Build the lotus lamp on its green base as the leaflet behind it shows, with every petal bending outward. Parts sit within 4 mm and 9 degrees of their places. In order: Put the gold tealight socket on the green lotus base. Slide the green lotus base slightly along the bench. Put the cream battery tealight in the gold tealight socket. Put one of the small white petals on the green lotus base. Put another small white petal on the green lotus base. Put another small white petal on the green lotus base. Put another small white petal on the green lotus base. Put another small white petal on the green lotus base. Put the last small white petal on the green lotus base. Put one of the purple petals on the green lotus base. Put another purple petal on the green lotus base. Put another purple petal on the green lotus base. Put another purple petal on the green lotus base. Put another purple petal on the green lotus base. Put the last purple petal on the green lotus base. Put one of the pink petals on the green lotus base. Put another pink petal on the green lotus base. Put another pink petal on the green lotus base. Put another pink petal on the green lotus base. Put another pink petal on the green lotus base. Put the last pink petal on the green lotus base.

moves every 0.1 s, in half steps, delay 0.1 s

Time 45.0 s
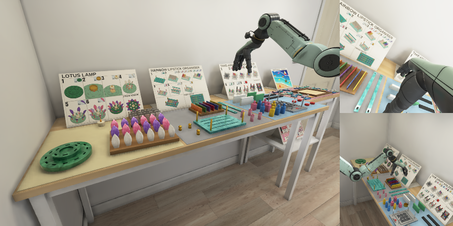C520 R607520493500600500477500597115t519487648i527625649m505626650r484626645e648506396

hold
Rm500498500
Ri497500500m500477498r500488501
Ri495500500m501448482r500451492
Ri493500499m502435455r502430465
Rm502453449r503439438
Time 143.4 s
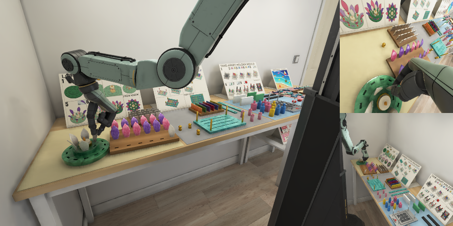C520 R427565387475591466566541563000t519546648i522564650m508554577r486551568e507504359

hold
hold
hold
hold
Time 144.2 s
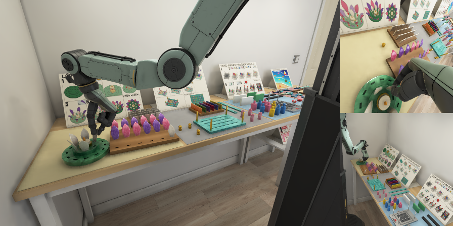C520 R428564387475591466566541563000t520546648i522564650m508554576r486552568e507505359

hold
hold
hold
R500502500499500498500
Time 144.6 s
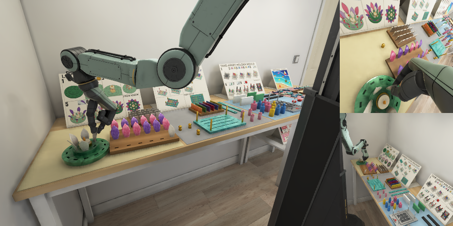C520 R428563387475591466566541563000t520546648i522564650m508554576r486552568e507505359

R502504499496498497500
R502506499496498497500
R502506499498498496500
R502508499
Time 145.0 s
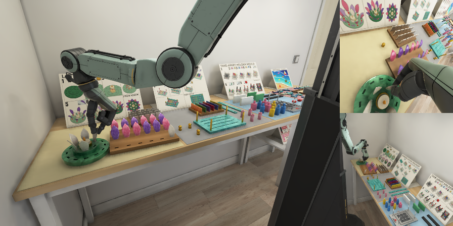C520 R428564387477591465566541563000t520546648i522564650m508554576r486552568e505504360

R502510499499500498500
R500500500500500500500
R499498498500500500500
hold
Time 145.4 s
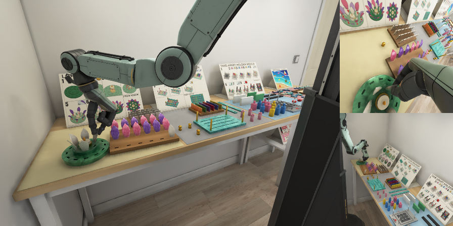C520 R428564387478591464566541563000t520546648i522564650m508554576r486552568e505504360

hold
R502500499
hold
hold
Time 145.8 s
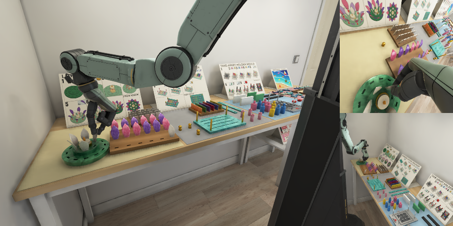C520 R428564386478591464566541563000t520546648i522564650m508554576r486552568e505504360

R502496499
R502486499
R500484500
hold
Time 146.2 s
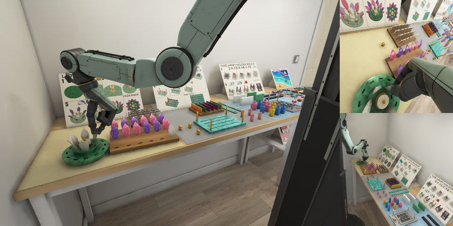C520 R428563386478591464566541563000t520546648i522564650m508554576r486552568e505504360

hold
hold
hold
R500504500499498498500
R499506503499496498500
